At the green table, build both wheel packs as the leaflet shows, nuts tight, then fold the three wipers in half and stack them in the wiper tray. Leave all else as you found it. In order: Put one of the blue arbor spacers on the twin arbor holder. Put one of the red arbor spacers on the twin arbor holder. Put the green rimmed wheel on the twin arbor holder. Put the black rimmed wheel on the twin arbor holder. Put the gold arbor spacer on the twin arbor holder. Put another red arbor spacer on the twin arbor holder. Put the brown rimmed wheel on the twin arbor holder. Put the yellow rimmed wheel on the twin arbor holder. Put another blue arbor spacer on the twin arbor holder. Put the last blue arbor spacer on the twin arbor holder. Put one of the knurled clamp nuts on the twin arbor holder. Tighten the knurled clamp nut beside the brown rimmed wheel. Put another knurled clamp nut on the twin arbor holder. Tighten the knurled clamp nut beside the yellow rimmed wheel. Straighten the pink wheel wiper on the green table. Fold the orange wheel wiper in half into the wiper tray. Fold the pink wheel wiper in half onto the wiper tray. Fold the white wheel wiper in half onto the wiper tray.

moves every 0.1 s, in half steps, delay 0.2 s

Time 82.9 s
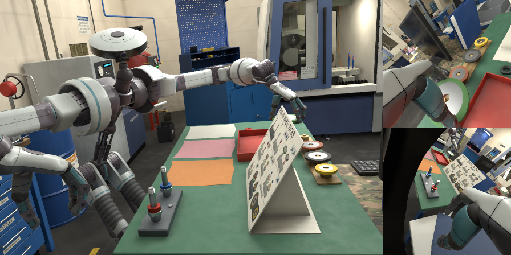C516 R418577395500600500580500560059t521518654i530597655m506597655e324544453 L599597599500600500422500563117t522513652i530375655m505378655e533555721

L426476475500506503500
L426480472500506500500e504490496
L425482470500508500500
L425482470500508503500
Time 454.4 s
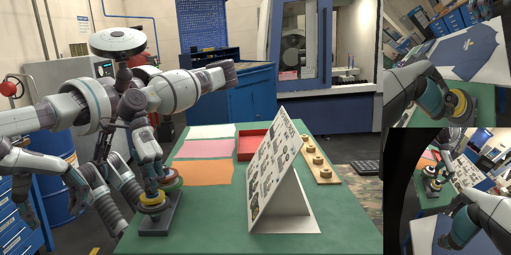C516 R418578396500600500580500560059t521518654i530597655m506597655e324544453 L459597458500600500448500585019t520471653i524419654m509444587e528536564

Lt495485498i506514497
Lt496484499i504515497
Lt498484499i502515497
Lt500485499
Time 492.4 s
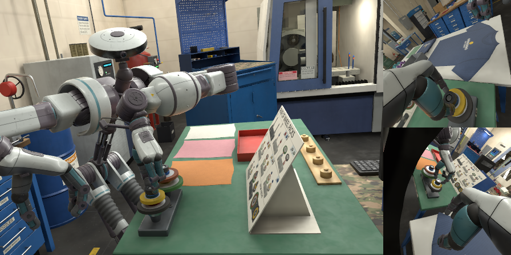C516 R418578396500600500580500560059t521518654i530597655m506597655e324544453 L460597458500600501448499585019t521471653i523418655m509446589e528540563

Lt501489498i501511497m500500496
Lm500500496
Lm500500496
Lm500500496
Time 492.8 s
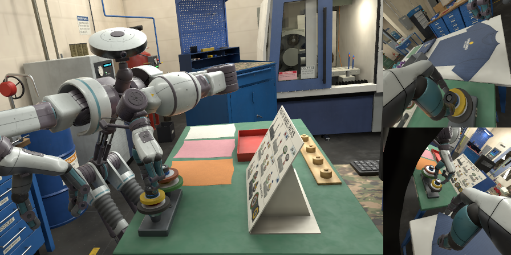C516 R418578396500600500580500560059t521518654i530597655m506597655e324544453 L460597458500600501448500585019t521471653i523418655m509446584e528540563

hold
Lm500499498
hold
hold
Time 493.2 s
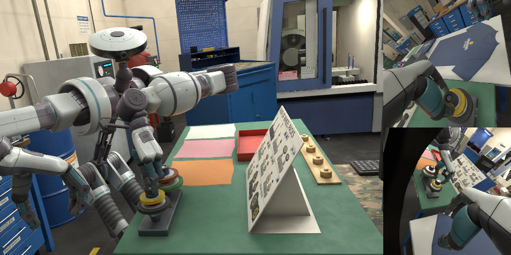C516 R418578396500600500580500560059t521518654i530597655m506597655e324544453 L460597458500600501448499585019t521471653i523419655m509445579e528540563

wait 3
L500500500500504500500
L500500500500512500500
L500500500500518500500
L500500500500520500500
L500500500500520500500
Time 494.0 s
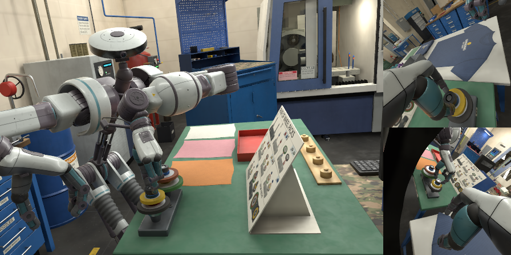C516 R418578395500600500580500560059t521518654i530597655m506597655e324544453 L460597458501600501453499588019t522471653i523419655m509444579e529540564

L499500499499520501500
L499500499500520503500
L500500500501520501500t498489498
L501500501500520500500
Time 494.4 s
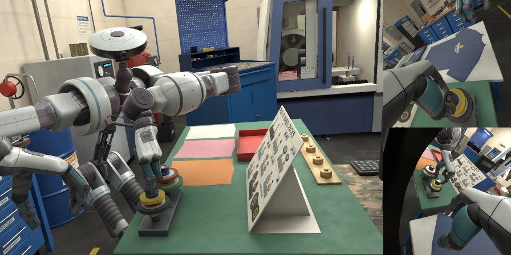C516 R418578396500600500580500560059t521518654i530597655m506597655e324544453 L459597458501600501466500594019t524471653i523419655m509444579e531542567

L501500501500516500500
L501500501500510500500t496490498
hold
L500500500
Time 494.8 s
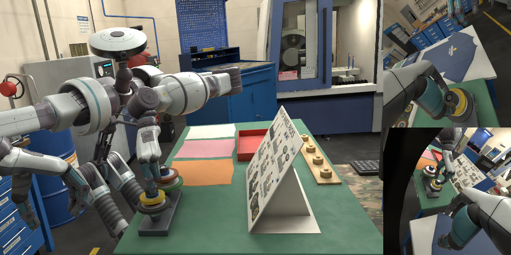C516 R418578396500600500580500560059t521518654i530597655m506597655e323544453 L460597458501600501477499597018t524470653i523418655m509444579e533543569

hold
Lt498495499i501506499e501542499
Lt501500500i500500501e500582497
Lt500501500i500499500e497576495
Lt500501500
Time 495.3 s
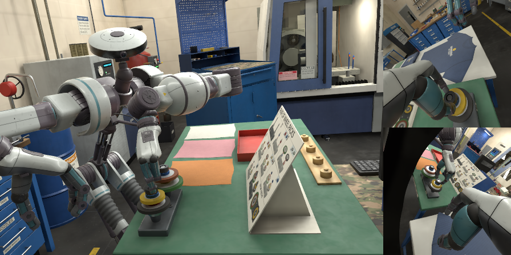C516 R418578396500600500580500560059t521518654i530597655m506597655e324544453 L460596458501600501478499597018t524470653i523418655m509444579e533546569

Lt500501500i500499499
Lt500501500
Lt500504500i499496500
hold
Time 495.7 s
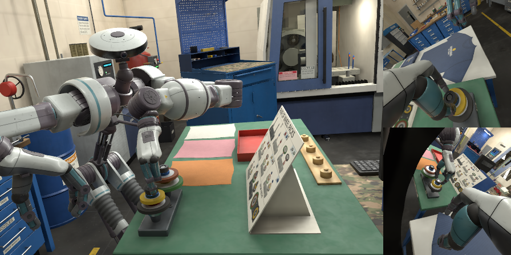C516 R418578395500600500580500560059t521518654i530597655m506597655e324544453 L460597458500600501478499598021t524472653i523416655m509444579e533556568

Lt499502500i499496500m500501504
Lt499499500m500500507
Lt498498500i500498500m500500507
Lm499500508
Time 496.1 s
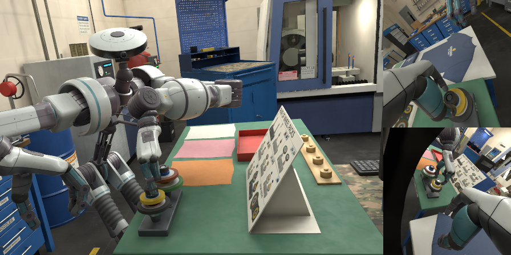C516 R418578396500600500580500560059t521518654i530597655m506597655e324544453 L460597458501600501478499598026t524475653i522412655m509445580e533556568

Lm499500507
Lm500501505
Lm500500502
Lm500500501
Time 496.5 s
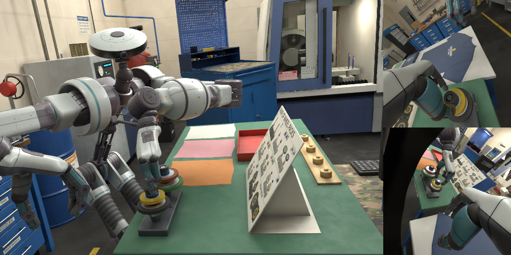C516 R418578396500600500580500560059t521518654i530597655m506597655e324544453 L460597458501600501478499598025t522474653i522410655m508445590e533556568

L500498500t499501500m500500501
L500494500
L500490500t499503500i499497500
L500486500
L500484500500496500500t500502500
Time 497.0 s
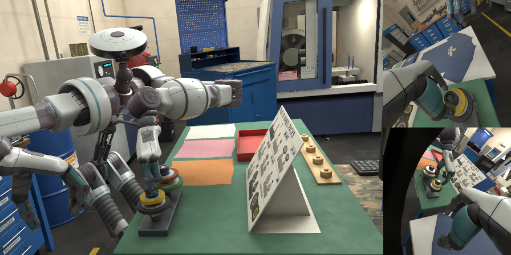C516 R418578396500600500580500560059t521518654i530597655m506597655e324544453 L460596458501600501478499598026t521474653i522410655m509446593e533556568

L499482499499488501500t500502500i500498500
L497484500499482501500t500502500
L496484499500478500500e488470487
L496486499500476500500t501502500i500499500e488444489
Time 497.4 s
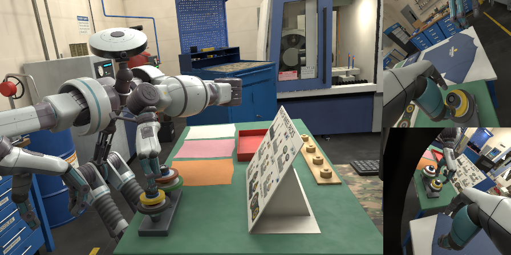C516 R418578396500600500580500560059t521518654i530597655m506597655e324544453 L460593458500600501475499597030t521477653i522407655m509446593e532554567

L496486499499478499500e487428491
L497488500499478499500t500501500i500498500e485438490
L497490500500480500500e484450488
L499492499500484500500e485462490
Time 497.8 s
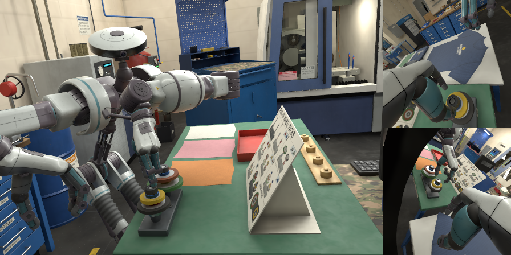C516 R418578395500600500580500560059t521518654i530597655m506597655e323543453 L459590458500600500459500591032t522479653i522406655m509446593e530544565

Re500498500 L499490499500488500500e488462495
Le493470496
hold
L499504501500500500500
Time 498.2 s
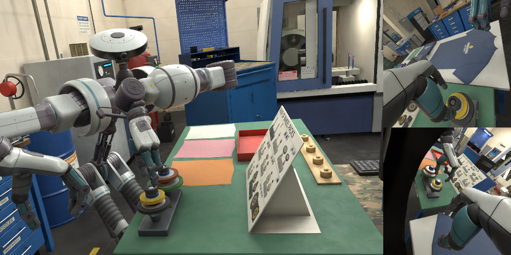C516 R418578395499600500580500560059t521518654i530597655m506597655e324545453 L458589458500600500448500586033t521479653i522404655m509446593e527536564

hold
L501500499
hold
hold
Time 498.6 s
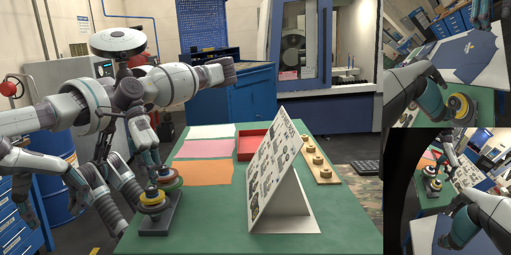C516 R418578396500600500580500560059t521518654i530597655m506597655e324544453 L458588458500600500448500585033t521479653i522404655m509446593e527533564

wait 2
Lt500502500i500498500m500500501
Lt500509501i501490501m499498514
Lt500520501i504482501m498485539
Lt500528499i506473499m497450555
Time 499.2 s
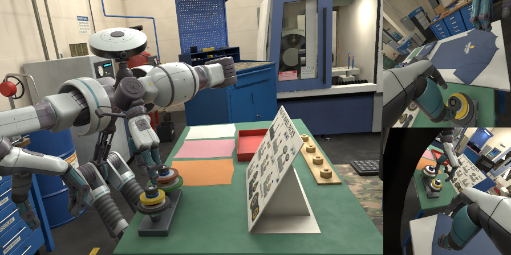C516 R418578396500600500580500560059t521518654i530597655m506597655e324544453 L458588458500600500448500585035t521480653i522403655m509446594e527534564

Lt500524498i507477498m498435544
Lt500515497m499449518
Lm500470502
Lm500486499
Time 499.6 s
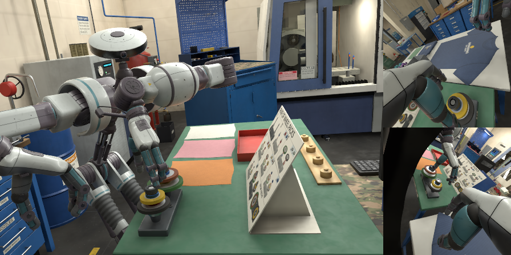C516 R418578396500600500580500560059t521518654i530597655m506597655e324544453 L458588458500600500448500585109t521511653i529372654m505390655e527534564

Lt500501500
hold
hold
Lt500496501i500499500m501500500
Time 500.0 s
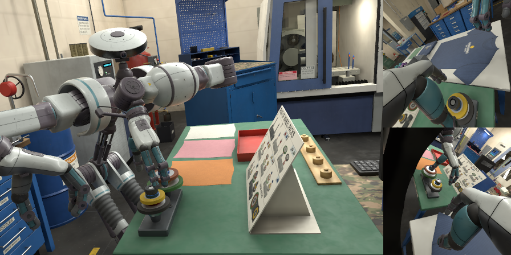C516 R418578396500600500580500560059t521518654i530597655m506597655e324544453 L458588458500600500448500585119t521514652i530373654m505370654e527534564

L500502500i500501500m500504500
L500504500t500495501i500504501m500504500
L500508500i500501500m500501500
L500510500t500494500i500503500m500502500
L499512499t500492500i500506500m500506500
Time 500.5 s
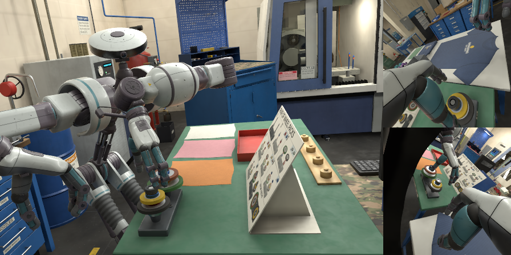C516 R418578396500600500580500560059t521518654i530597655m506597655e324544453 L458588458500600500448500585116t521510653i530374655m506373654e527534564

L499512499t500490500i500509500m500509500
L499514499t500490500i500510500m500510500
L500514500500498500500t500490500i500510500m500510500
L499512501t500489500i500510500m500511500
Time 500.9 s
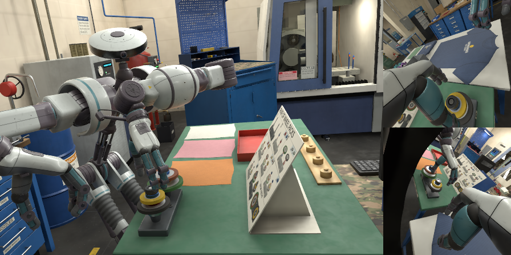C516 R418578396500600500580500560059t521518654i530597655m506597655e324544453 L458591458500600500448500585100t522500653i530382655m506379654e527535563

L500510500t500489500i500510500m500511500
L500508500t500490500i500510500m500511500
L500506500t500497500i500504500m500511500
L500504500t500498500i500504500m500505500
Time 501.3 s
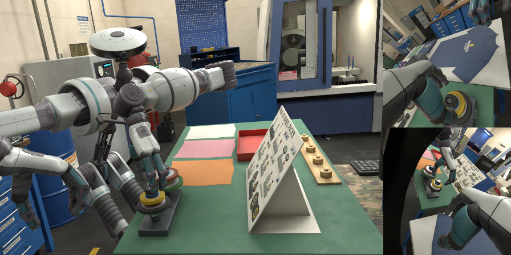C516 R418578396500600500580500560059t521518654i530597655m506597655e324544453 L458593458500600500447500585073t521487653i530395655m506393654e527537563

Lt500498500i500504500m500504500
Lt500499500i500503500m500501500
Lt500494500i500505500m500503500
Lt500499500i500503500
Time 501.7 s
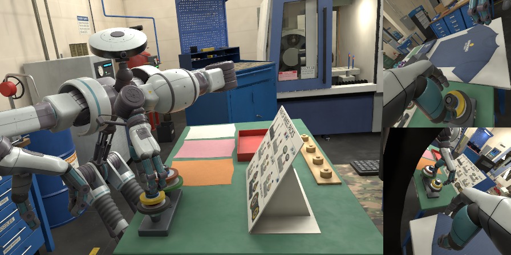C516 R418578396500600500580500560059t521518654i530597655m506597655e324544453 L458594458500600500447500585060t522482653i530402655m506402654e527537563

L500504500m500501500
L500510500t500496500i500504500m500502500
L500512500t500499500i500501500m500501500
L500512500t500499500i500499500
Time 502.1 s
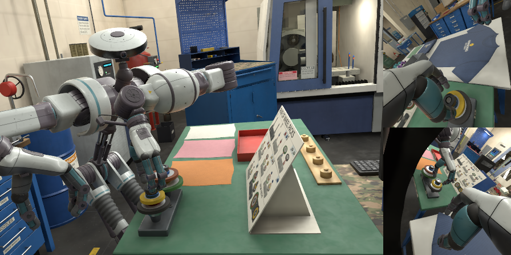C516 R418578396500600500580500560059t521518654i530597655m506597655e324544453 L458594458500600500447500585054t522480653i530406655m506405654e527537563

L499512501
L499510501
L500510500
L500508500
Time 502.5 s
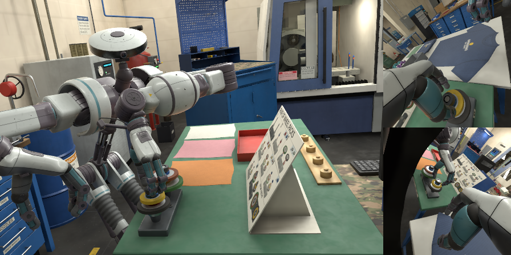C516 R418578396500600500580500560059t521518654i530597655m506597655e324544453 L458597458500600500447500585052t522478653i530406655m506406654e527539563

L500506500
hold
hold
hold
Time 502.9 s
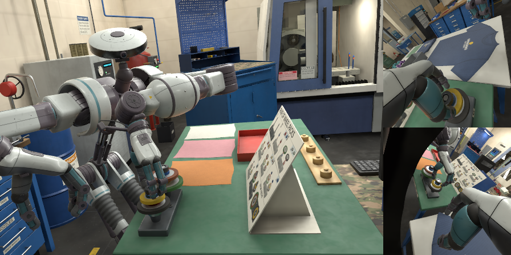C516 R418578396500600500580500560059t521518654i530597655m506597655e324544453 L458598458500600500447500585052t522478653i530406655m506406654e527540563

Lt500497500i500505500m500503500
Lt500495500i500506500m500505500
Li500506500m500505500
Lt500496500i500506500m500505500
Lt500496500i500506500m500505500
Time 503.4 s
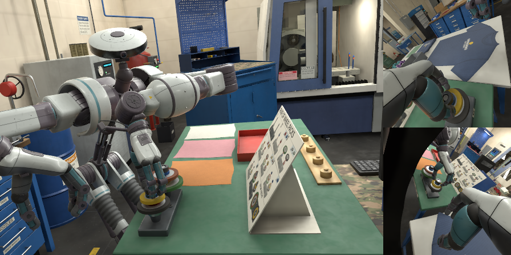C516 R418578396500600500580500560059t521518654i530597655m506597655e324544453 L458598458500600500447500585044t522475653i530411655m506409654e527540563

Lt500496500i500506500m500505500
Lt500496500i500506500m500505500
Lt499500500i500506500m500505500
Li500501499m500505500
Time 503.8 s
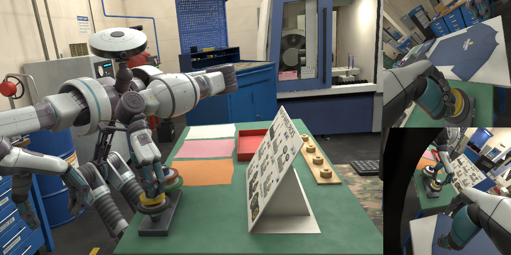C516 R418578396500600500580500560059t521518654i530597655m506597655e324544453 L458598458500600500447500585033t522471653i530418655m506416654e527540563

Lt500493498i500506498m500501499
Lt502478495i500515496m500505498
Lt503466490i500522493m500509496
Li499522492
Lt503467489i499523491m501511496
